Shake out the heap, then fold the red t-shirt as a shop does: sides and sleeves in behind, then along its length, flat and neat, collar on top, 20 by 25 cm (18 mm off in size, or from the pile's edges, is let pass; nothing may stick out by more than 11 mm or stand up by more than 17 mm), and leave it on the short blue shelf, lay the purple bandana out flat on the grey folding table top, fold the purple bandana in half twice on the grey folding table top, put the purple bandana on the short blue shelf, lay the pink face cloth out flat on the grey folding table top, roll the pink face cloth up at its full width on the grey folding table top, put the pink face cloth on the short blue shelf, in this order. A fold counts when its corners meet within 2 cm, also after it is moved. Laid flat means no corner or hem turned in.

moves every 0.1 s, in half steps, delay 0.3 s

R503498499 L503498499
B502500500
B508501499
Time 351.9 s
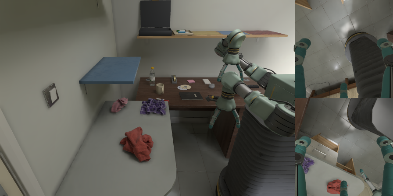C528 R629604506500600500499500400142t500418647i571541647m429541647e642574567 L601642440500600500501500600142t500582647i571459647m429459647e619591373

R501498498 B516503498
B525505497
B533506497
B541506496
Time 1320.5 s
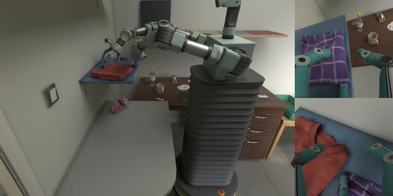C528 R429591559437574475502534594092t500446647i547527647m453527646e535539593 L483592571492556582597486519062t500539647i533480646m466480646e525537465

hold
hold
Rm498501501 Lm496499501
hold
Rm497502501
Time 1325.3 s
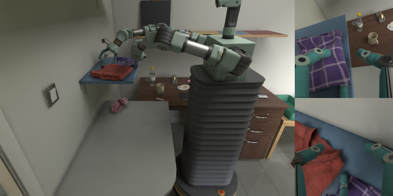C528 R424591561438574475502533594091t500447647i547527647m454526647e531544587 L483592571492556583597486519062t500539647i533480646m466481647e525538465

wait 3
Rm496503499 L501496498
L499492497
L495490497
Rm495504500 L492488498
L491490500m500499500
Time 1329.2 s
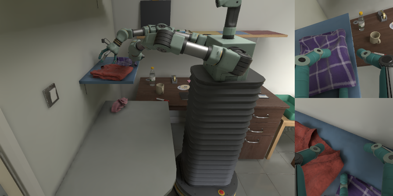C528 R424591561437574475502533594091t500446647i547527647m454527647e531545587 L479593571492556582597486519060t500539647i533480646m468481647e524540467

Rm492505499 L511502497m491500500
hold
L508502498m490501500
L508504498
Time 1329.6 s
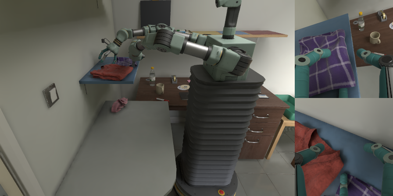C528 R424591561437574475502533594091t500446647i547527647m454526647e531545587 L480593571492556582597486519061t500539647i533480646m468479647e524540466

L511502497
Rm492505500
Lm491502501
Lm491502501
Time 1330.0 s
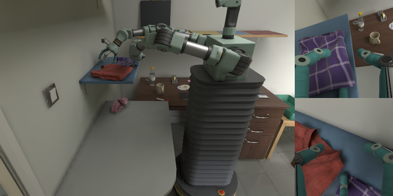C528 R423591561437574475502533594091t500446647i547527647m453527646e531545587 L481592571492556582597486519062t500539647i533480646m467479646e524539466

Lm491503501
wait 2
L507498495m492504500
L508494490
R505502498m492505501 L508494481
L505494473501500498500
R504500497 L505496466
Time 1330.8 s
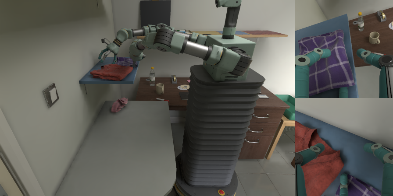C528 R423591561437574475502533594092t500446647i547527647m453527646e531545587 L481592571492556582597487519063t500539647i533480646m466479647e524539466

R504498497m493505500 L506496464m497500500
R504494497 L506496464
R505490498m494504499 L506494464m500499500
R505486498 L506494464m501498500
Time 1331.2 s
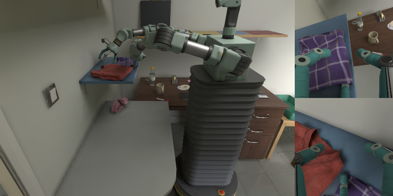C528 R424591561437574475502533594092t500446647i547527647m453527647e531544587 L482592568492556582597486519064t500539647i533480646m462483647e524538462

R507484499m496502499 L507492467503498499500m502498500
R510480499498496504500m500500499 L507492470505494498500m504498500
R514476499497494505500m505497500 L508490473511490497500
R518476501496494507500m506497500 L507488474511488497500m503500500
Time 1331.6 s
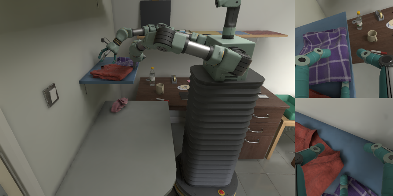C528 R423590561438574475502533594095t500446647i547527647m449529647e531544587 L482591563492556583597486519064t500539647i533480646m461483647e524537456

R523476504499494506500 L508488477514488496500
R527478505499494506500m502498500 L507486479514488496500
R531480506499492506500 L506486481514488496500
R533484507497494505500 L505486482511490497500
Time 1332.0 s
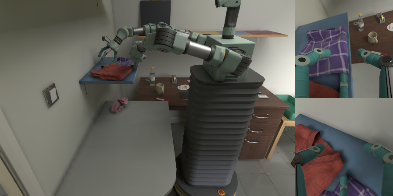C528 R424587561437572473499535594093t500447647i547527647m451529646e532542589 L483590557489552585596483523063t500539647i533480646m465480647e524536450

R536486506497494505500 L505484482511490497500
R537490507497494505500 L506484485510490499500
R536492506 L506484485510490499500
R532494504498496504500 L506486489508494498500
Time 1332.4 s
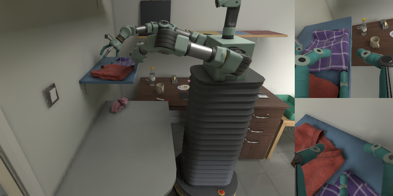C528 R428584562435570470494535593092t500446647i547527647m453527646e536539597 L483588554484546587594479528062t500539647i533480646m466480647e524537444

R526496503 L505488491505496498500
R516496500499498502500
R510496499 L503496495502498501500
hold
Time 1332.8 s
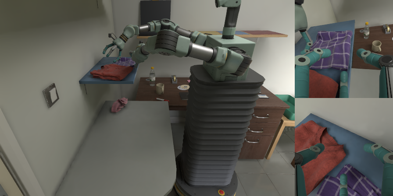C528 R433583563434568467491536593092t500446647i547527647m453527646e541537604 L483586553480542589592477531062t500539647i533480646m466480647e524537440

hold
hold
R507498492
R509498487
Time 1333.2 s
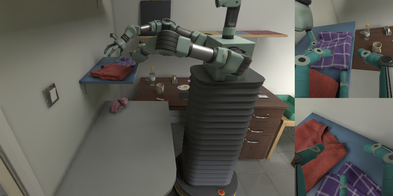C528 R435583564434567466490537592092t500446647i547527647m453527646e542537606 L483585552479541589591476532062t500539647i533480646m466480647e524538439

R513500480501500498500
R515500476502500496500
R515502472
R515504472502500496500
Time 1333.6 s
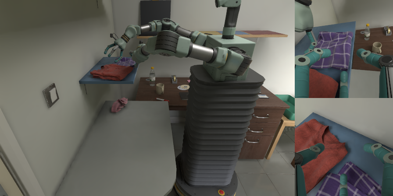C528 R435583563434567466490537592092t500446647i547527647m453527646e542537606 L483585552479540589591476532062t500539647i533480646m466480647e524538439

R515506472502500496500
R515508472502500496500
R515510472502500496500
R513512473503500495500
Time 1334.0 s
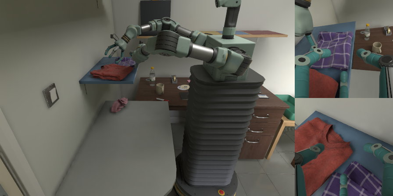C528 R437584559436569467491537593092t500446647i547527647m453527646e542535604 L483585552479540589591476532062t500539647i533480646m466480647e524538439

R511516476
R508518481503500495500
R507520488
R507516492
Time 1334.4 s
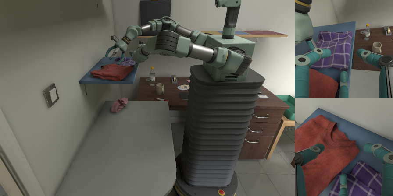C528 R439586555437570467491536593092t500446647i547527647m453527646e541534602 L483585552479540589591476532062t500539647i533480646m466480647e524538439

hold
hold
hold
hold
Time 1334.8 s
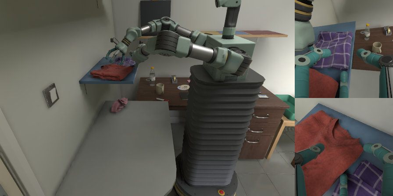C528 R440589553439572468492535593092t500446647i547527647m453527646e540534601 L483585552479540589591476532062t500539647i533480646m466480647e524538439

R504498497
R503500499
R503504499501500503500
R503504499
R505504498
R505502498
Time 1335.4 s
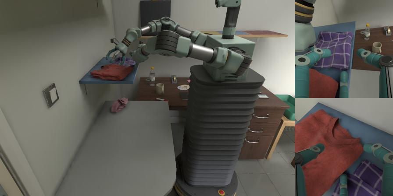C528 R440590553439572468492535593092t500446647i547527647m453527646e540535601 L483585552479540589591476532062t500539647i533480646m466480647e524538439

R504502497
R500502500
R496502500m500501501
R492502502m499502501
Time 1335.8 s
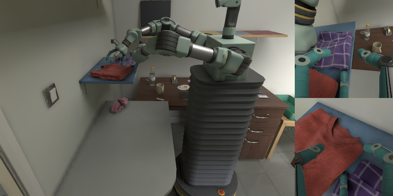C528 R440591553438572468492535593091t500446647i547527647m454526646e540535601 L483585552479540589591476532062t500539647i533480646m466480647e524538439

R491502504
R491500504
R491500504m497503500
R489500503m496504500
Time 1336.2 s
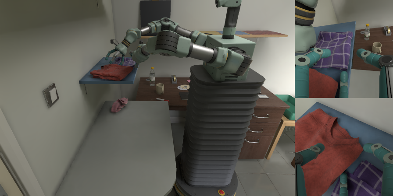C528 R439591554438572468492535593090t500446647i547527647m455525647e540536601 L484585552479540589591476532062t500539647i533480646m466480647e524538439

R491500504m495504500
R491502504m495504500
R491502504m495505500
R490502506m495505500
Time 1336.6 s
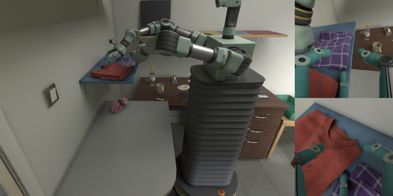C528 R437591554438572468492535593090t500446647i547527647m456525647e539537600 L483585552479540589591476532062t500539647i533480646m466480647e524538439

R490500506m494505500
R489500503m494505500
R489502503
R490502501m494505500
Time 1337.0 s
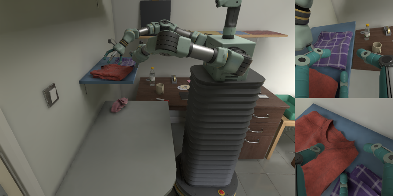C528 R435591555438572468492535593090t500446647i547527647m455526647e537539599 L484585552479540589591476532062t500539647i533480646m466480647e524538439

R492502502
R490502501m494505500
R489502503
R489502503m494505500
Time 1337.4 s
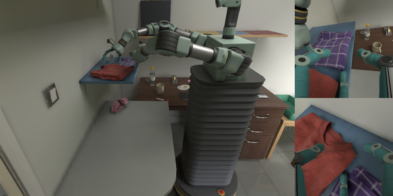C528 R433591556438572468492535593091t500446647i547527647m454526646e536540598 L484585552479540589591476532062t500539647i533480646m466480647e524538439

R491502504m495505500
R495502502
hold
Rm495505500
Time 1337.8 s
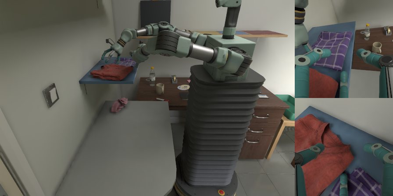C528 R431591557438572468492535593092t500446647i547527647m453527646e535542596 L484585552479540589591476532062t500539647i533480646m466480647e524538439

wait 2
R500502500
R499500502
R497500505
R496500507
R496502507
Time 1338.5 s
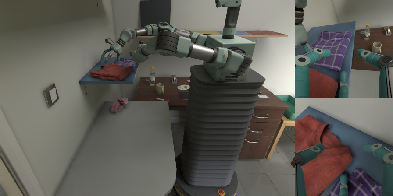C528 R430591557438572468492535593092t500446647i547527647m453527646e535543595 L484585552479540589591476532062t500539647i533480646m466480647e524538439

R496502507
R496500507
R496500507m496504501
R496500507
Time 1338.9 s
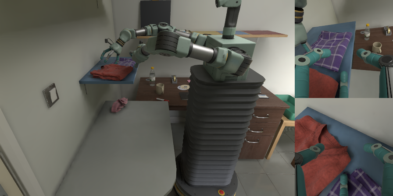C528 R429591558438572468492535593092t500446647i547527647m453527646e534543595 L483585552479540589591476532062t500539647i533480646m466480647e524538439

R496502507
R496502507m497504500
R496502507
R496500507
